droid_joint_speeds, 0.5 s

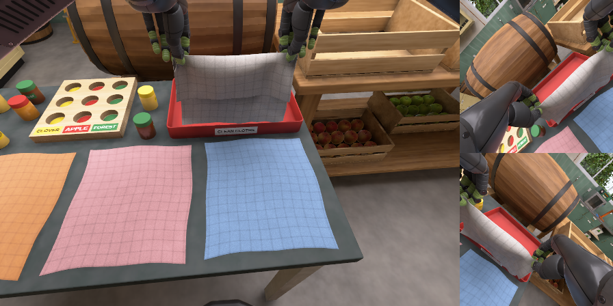R joints 113 39 -74 98 -104 89 -131, 556 -141 228, -1 0 -100, 99 16 -1, 0, tips 15 47 123, 21 59 126, 4 59 124, -13 55 122, -28 57 110. L joints 107 25 -67 95 67 -98 57, 551 64 228, 0 0 -100, -99 12 0, 0, tips 17 -46 122, 21 -60 125, 4 -54 124, -12 -54 122, -27 -56 110. Torso joints 187. Base. Head -3 42. Camera 155 -5 443, 63 -4 -78, -5 -100 1

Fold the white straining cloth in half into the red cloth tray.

[-0.02, -0.05, -0.01, -0.20, -0.02, -0.07, -0.16, 1.00, 0.000, 0.000, 0.000, 0.000, 0.000, 0.000, 0.000, 0.000, 0.000, 0.000, 0.000, 0.000, 0.000, 0.000, 0.000, 0.02, -0.08, -0.06, -0.23, -0.03, 0.10, -0.11, 1.00, 0.000, 0.000, 0.000, 0.000, 0.000, 0.000, 0.000, 0.000, 0.000, 0.000, 0.000, 0.000, 0.000, 0.000, 0.000, 0.001, 0.000, 0.000, 0.000, 0.00, 0.00]
